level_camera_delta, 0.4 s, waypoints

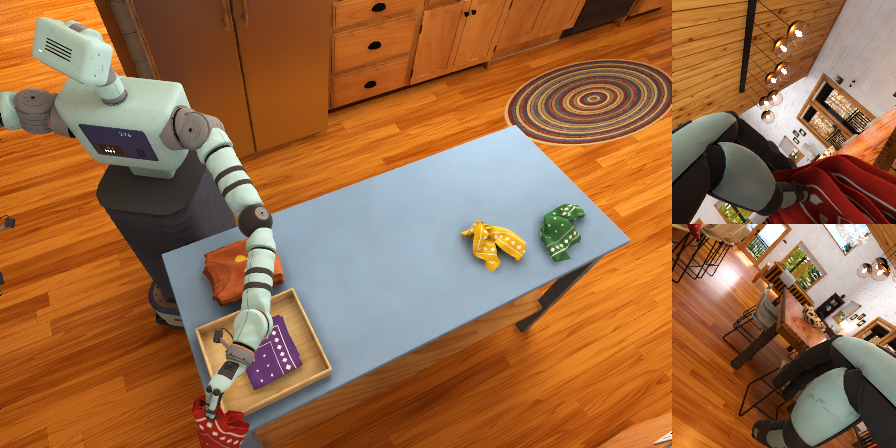R -855 1085 529, 11 94 -32, 29 -34 -89, 32, tips 12 18 104, 18 62 105, 4 62 106. L -237 1022 207, -25 63 -73, 20 77 60, 0, tips 13 -28 105, 17 -41 105, 4 -42 106. Base. Camera 2098, 2 82 57, 100 -3 0

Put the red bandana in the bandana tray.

R499500500500500500501t500500500m500500500 L504608510499500500499t502479492i499513494m500508496 B500500500
